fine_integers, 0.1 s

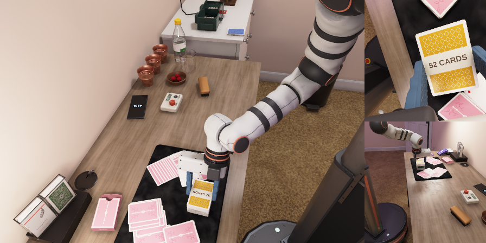R 269 -228 59, 26 26 -93, 71 -70 0, 63. Camera 489 78 731, -30 -64 -70, -87 48 -6
26925,-22826,5907,-27245,-11394,-5244,6274

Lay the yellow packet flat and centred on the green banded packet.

26926,-22815,5376,-27249,-11395,-5254,5311
